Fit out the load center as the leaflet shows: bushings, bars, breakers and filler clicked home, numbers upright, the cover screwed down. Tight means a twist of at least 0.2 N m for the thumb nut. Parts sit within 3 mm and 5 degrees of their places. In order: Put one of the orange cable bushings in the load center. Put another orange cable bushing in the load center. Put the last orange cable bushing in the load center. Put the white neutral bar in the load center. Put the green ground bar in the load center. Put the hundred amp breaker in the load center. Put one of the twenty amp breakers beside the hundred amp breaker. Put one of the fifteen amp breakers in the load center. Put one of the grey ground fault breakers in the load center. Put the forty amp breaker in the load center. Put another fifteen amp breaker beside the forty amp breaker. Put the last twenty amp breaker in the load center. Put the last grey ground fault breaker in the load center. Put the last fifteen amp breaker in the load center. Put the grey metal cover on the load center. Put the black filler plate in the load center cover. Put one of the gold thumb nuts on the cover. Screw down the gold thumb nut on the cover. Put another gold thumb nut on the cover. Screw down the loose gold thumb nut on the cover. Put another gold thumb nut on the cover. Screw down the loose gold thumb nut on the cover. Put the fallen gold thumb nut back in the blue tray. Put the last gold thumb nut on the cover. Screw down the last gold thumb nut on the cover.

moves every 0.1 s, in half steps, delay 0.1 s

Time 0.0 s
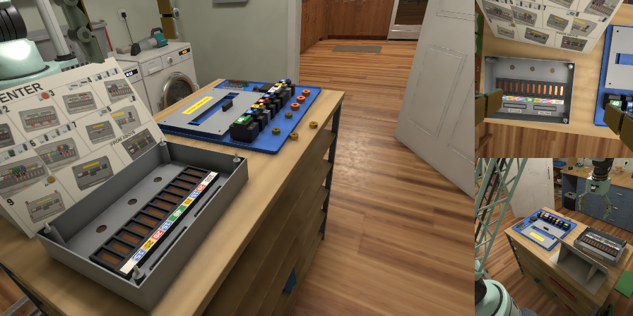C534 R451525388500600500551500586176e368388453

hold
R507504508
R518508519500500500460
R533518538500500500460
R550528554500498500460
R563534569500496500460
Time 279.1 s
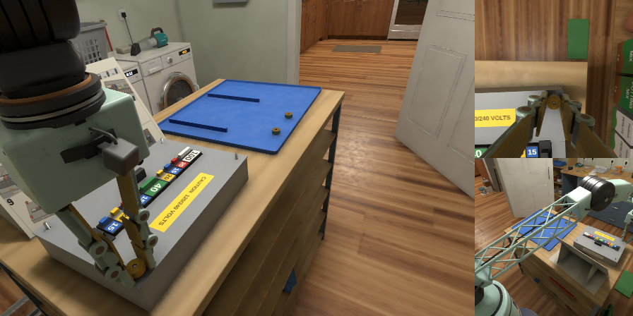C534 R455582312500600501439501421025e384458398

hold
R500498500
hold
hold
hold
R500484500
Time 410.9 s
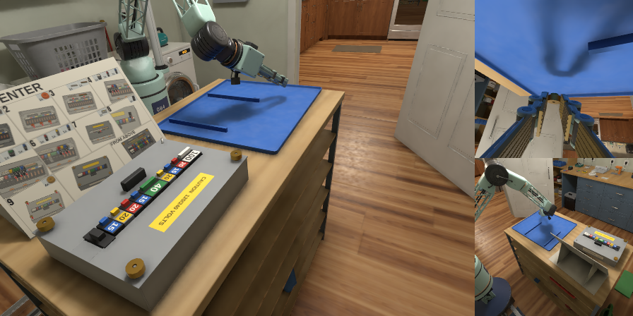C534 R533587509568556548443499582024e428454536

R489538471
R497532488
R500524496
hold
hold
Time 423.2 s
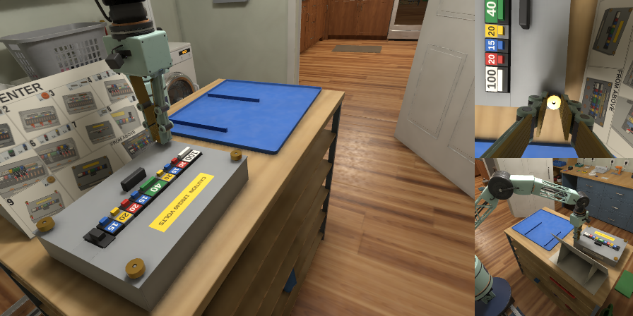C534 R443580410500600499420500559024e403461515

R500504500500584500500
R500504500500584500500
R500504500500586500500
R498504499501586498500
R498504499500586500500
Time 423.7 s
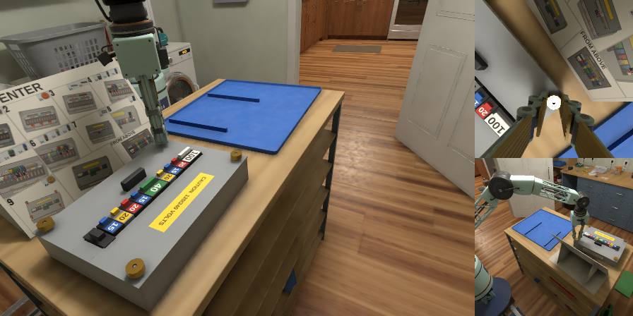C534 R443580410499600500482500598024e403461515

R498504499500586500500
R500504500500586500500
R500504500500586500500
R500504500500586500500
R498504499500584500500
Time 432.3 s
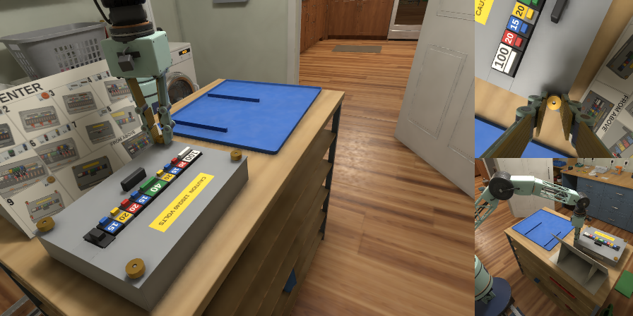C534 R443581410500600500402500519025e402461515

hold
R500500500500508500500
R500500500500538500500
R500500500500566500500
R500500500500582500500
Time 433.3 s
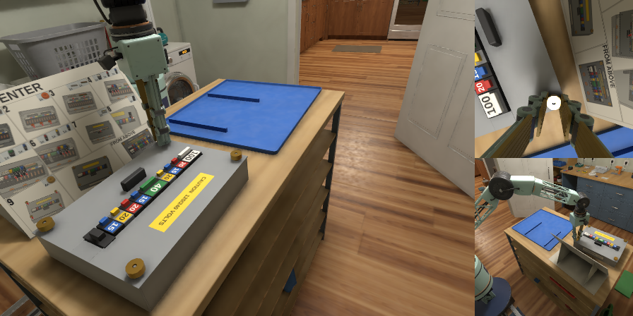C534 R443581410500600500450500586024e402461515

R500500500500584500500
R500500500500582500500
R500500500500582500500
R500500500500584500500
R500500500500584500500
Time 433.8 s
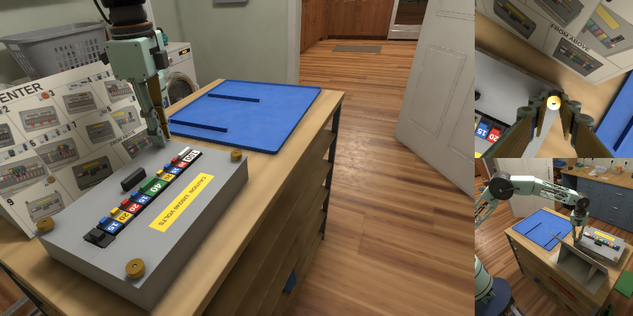C534 R443581410500600500522500598024e402461515

R499500502500584500500
R499500502500584500500
R499500502500584500500
R499500502500584500500
R499500502500584500500
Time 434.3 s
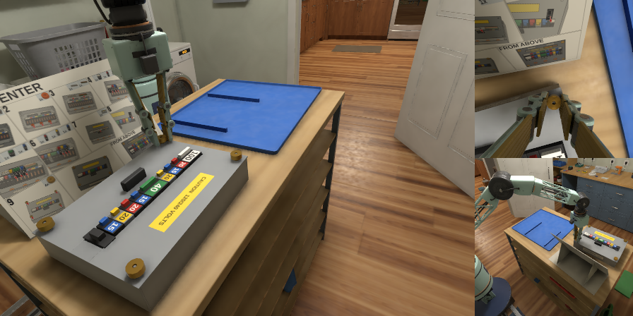C534 R443581410500600500583500556024e402461515

R499500502500584500500
R499500502500584500500
R499500502500584500500
R499500502500584500500
R499500502500584500500
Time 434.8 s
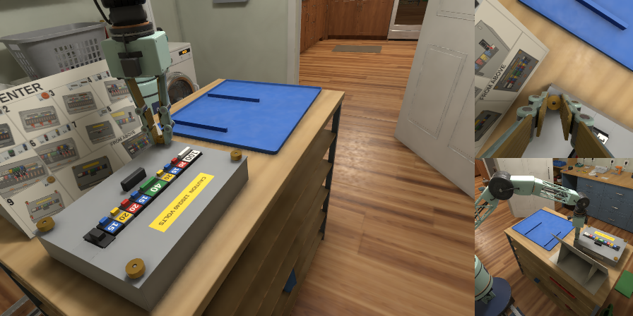C534 R443582410500600500599500484024e402461515

R501500503500584500500
R502500501500584500500
R502500501500584500500
R500500500500584500500
R500500500500584500500
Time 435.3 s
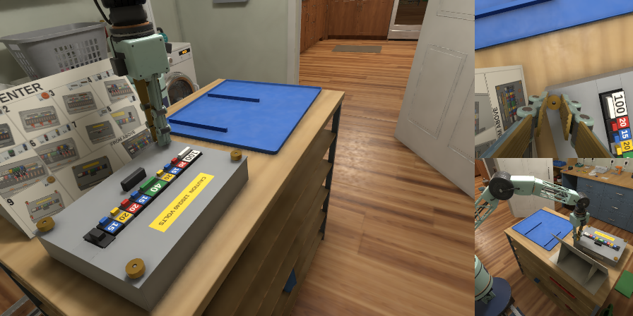C534 R443582410500600500560500420024e403461515

R502500501500584500500
R502500501500584500500
R502500501500584500500
R500500500500584500500
R502500501500584500500
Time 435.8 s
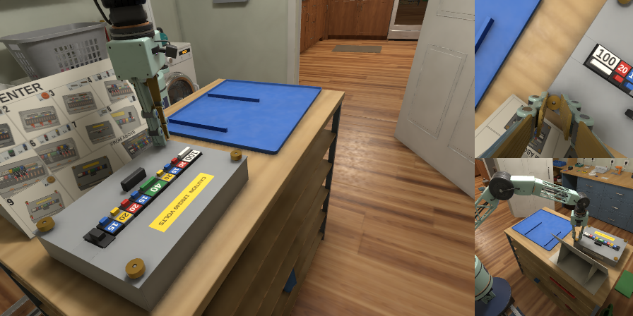C534 R443582410500600500489500401024e403461515

R502500501500584500500
R502500501500582500500
R500500500500582500500
R500500500500560500500
R500500500500528500500
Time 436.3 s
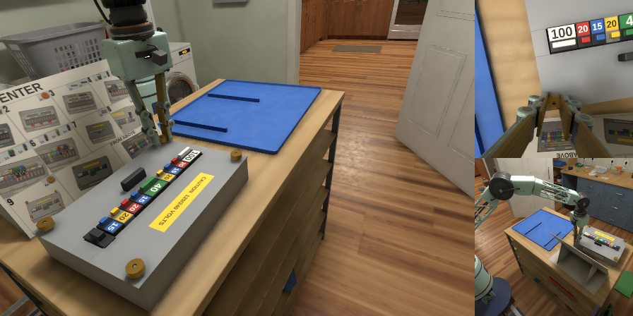C534 R443582410500600500424500435024e403461515

hold
hold
R500500500500500500511
hold
hold
hold
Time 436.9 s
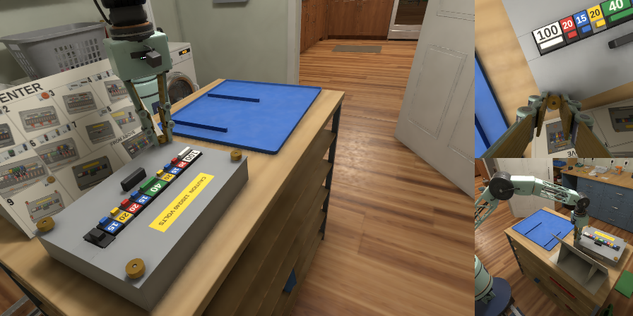C534 R443582410500600500417500445028e403461515

hold
hold
R500500500500490500500
R500500500500460500500
R500500500500432500500
R500500500500416500500
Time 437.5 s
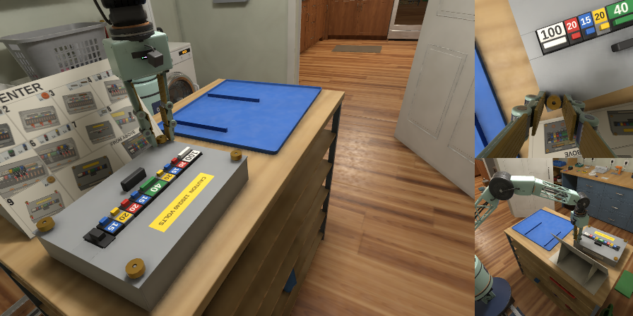C534 R443582410500600500423500436035e403461515

R500500500500416500500
R500500500500416500500
R500500500500416500500
R500500500500416500500
R500500500500416500500
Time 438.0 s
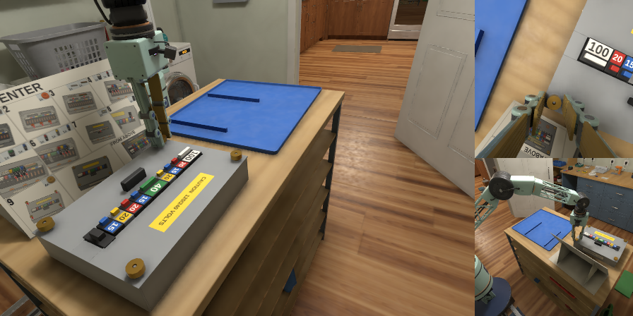C534 R443582410500600500488500401035e403461515

R500500500500416500500
R500500500500416500500
R500500500500416500500
R500498500500416500500
R500498500500418500500
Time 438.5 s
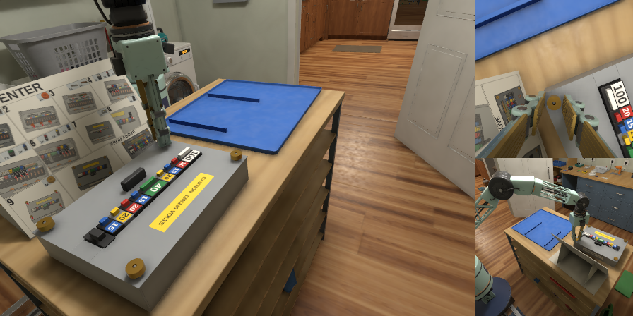C534 R443582410500600500560500420035e402461515

R500500500500418500500
R500500500500416500500
R500500500502416501500
R500500500500416500500
R500502500500416500500
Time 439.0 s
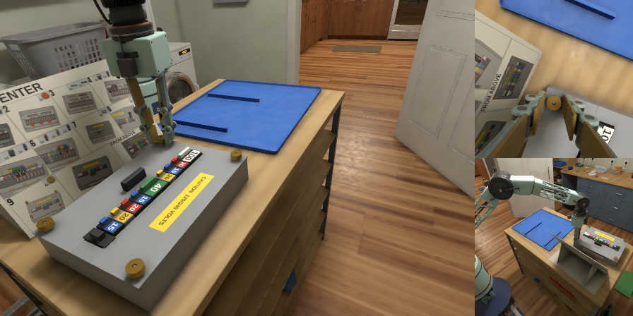C534 R443581410500600500598500482035e402461515

R500500500500416500500
R501500498500418500500
R500500500500418500500
R500498500500416500500
R500500500500416500500
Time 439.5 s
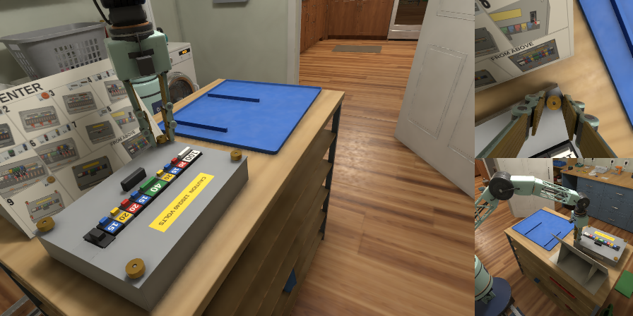C534 R443582410500600500584500554035e402461515

R500500500500416500500
R500500500500416500500
R500500500500416500500
R500500500500416500500
R500500500500418500500
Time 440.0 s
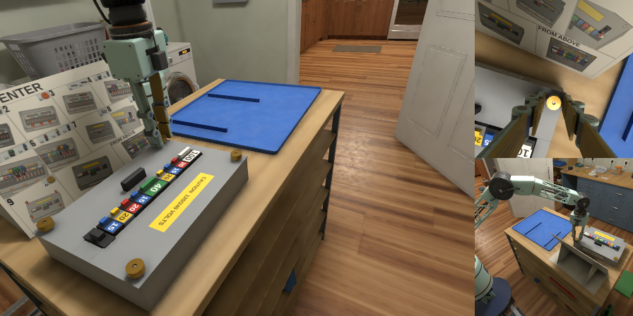C534 R443581410500600500523500597035e402461515

R500498500500418500500
R500500500500416500500
R500500500500416500500
R500500500500416500500
R500500500500418500500
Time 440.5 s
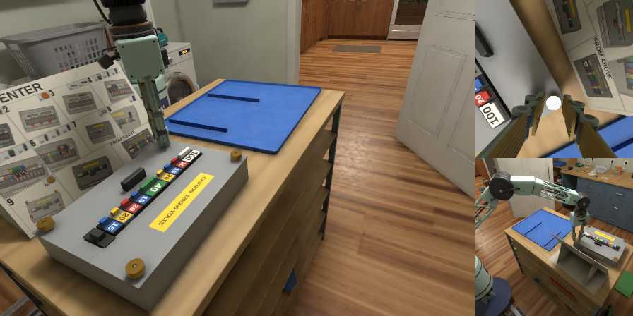C534 R443581410500600500450500587035e402461515

R500500500500416500500
R500500500500416500500
R500500500500418500500
R500500500498444499500
R500500500500476500500
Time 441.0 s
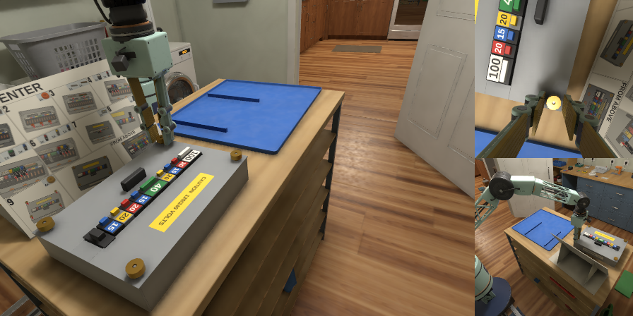C534 R443581410500600500405500530035e403461515

hold
hold
R500500500500502500465
hold
hold
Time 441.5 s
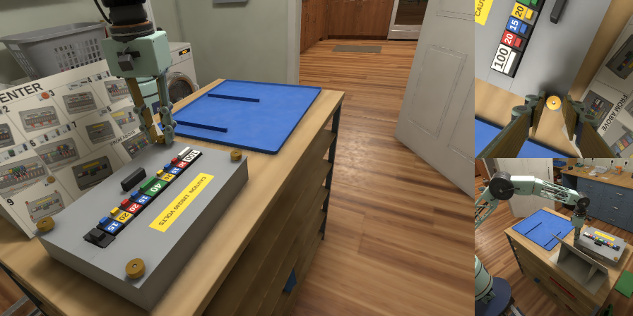C534 R443581410500600500402500520035e403461515

hold
hold
hold
R500500500500502500500
R500500500500526500500
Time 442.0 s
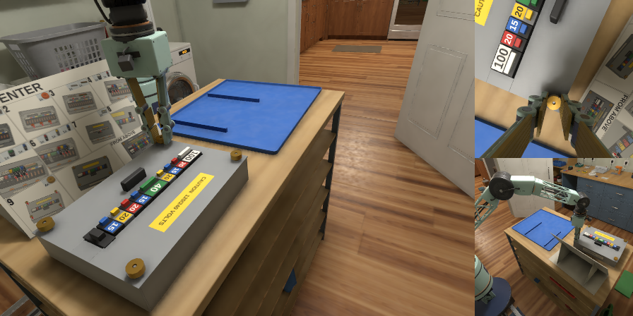C534 R443581410500600500402500520024e403461515

R500500500500558500500
R500500500500580500500
R500500500500584500500
R500500500500584500500
R500500500500584500500
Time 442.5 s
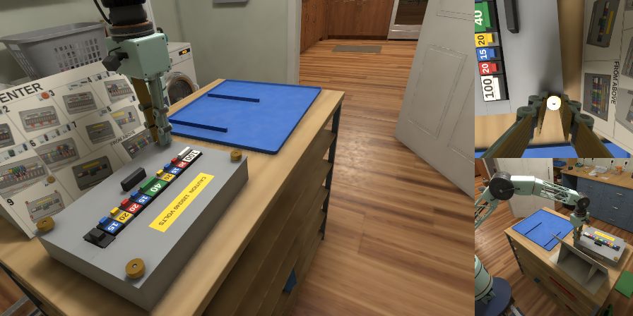C534 R443581410500600500428500570024e403461515

R500500500500584500500
R500500500500584500500
R500500500500584500500
R500500500500584500500
R500500500500584500500
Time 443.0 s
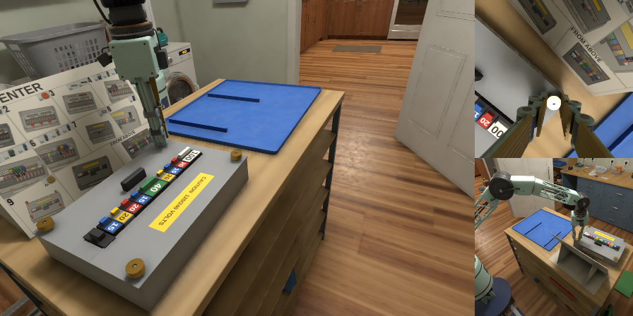C534 R443581410500600500496500600024e402461515

R500500500500584500500
R500500500500584500500
R500500500500584500500
R500500500500584500500
R500500500500584500500
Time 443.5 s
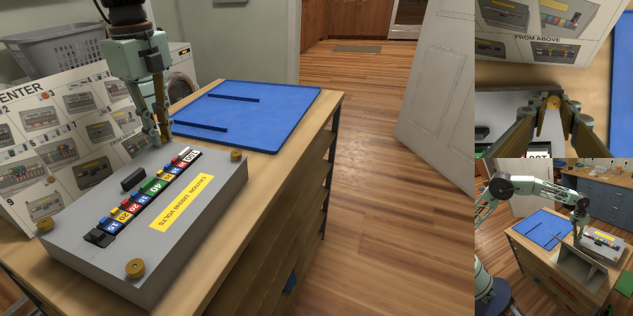C534 R443581410500600500565500576024e402461515

R500500500500584500500
R500500500500582500500
R500500500500582500500
R500500500500584500500
R500500500500584500500
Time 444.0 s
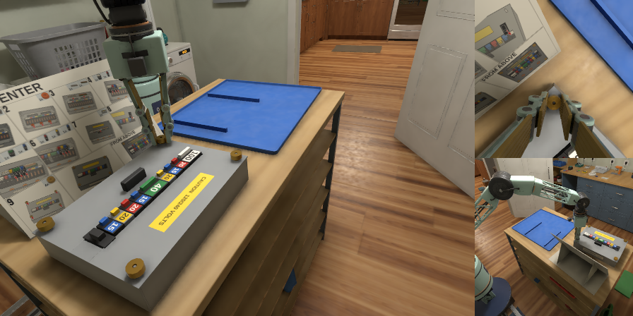C534 R443581410500600500599500510024e402461515

R500500500500584500500
R500500500500584500500
R500500500500584500500
R500500500500584500500
R500502500500584500500
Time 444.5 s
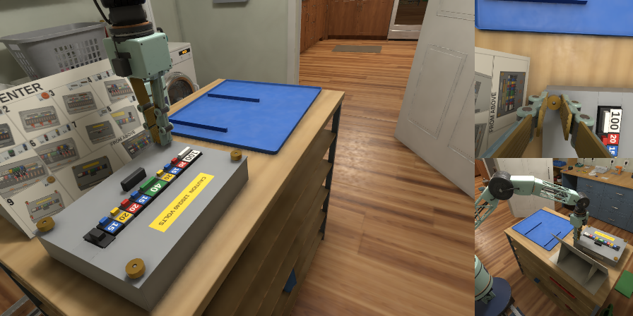C534 R443581410500600500579500439024e402461515

R500502500500584500500
R500502500500582500500
R500502500500582500500
R500502500500584500500
R500502500500584500500
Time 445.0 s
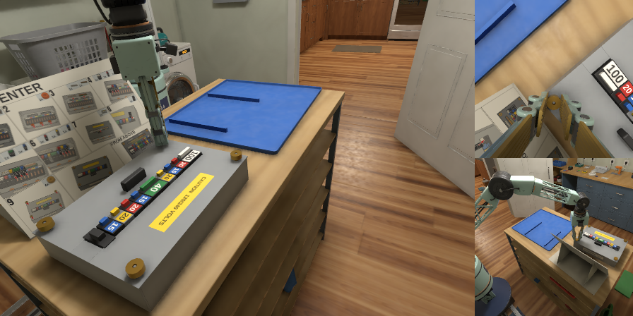C534 R443581410500600500517500401024e402461515

R500502500500584500500
R500502500500584500500
R500502500500584500500
R500502500500584500500
R500502500500582500500
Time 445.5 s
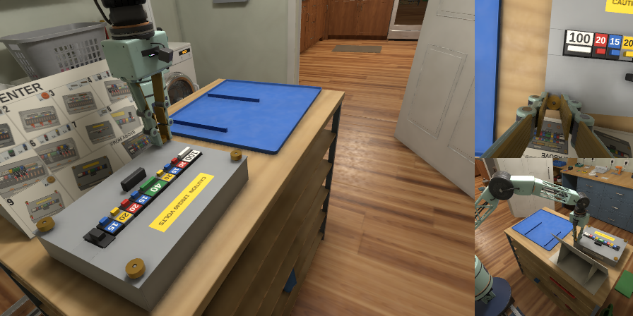C534 R443582410500600500444500417024e403461515

R500502500500568500500
R500502500500536500500
R500502500500512500500
hold
hold
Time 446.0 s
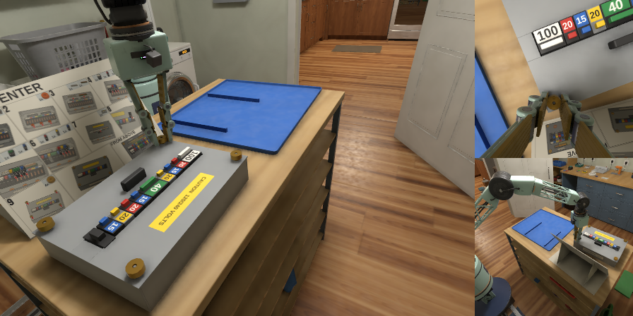C534 R443582410500600500417500445024e403461515

R500502500500498500511
hold
hold
hold
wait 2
R500498500500484500500
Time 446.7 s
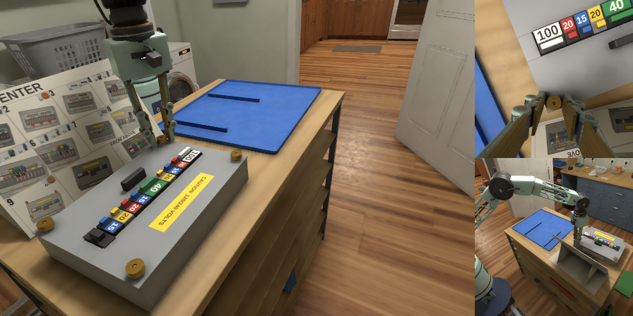C534 R443582410500600500417500444035e403461515

R500498500500454500500
R500500500500428500500
R500500500500416500500
R500500500500414500500
R500500500500416500500
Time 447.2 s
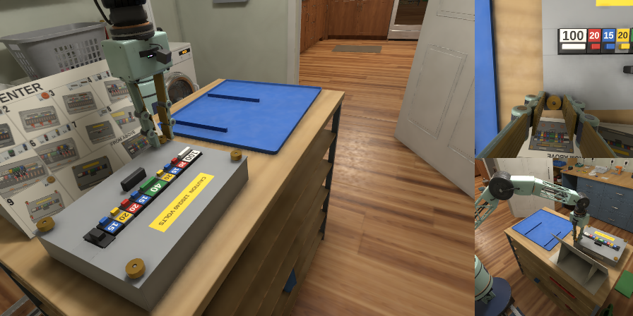C534 R443582410500600500448500414035e403461515

R500500500500418500500
R500500500500416500500
R500498500500416500500
R500500500500416500500
R500500500500418500500
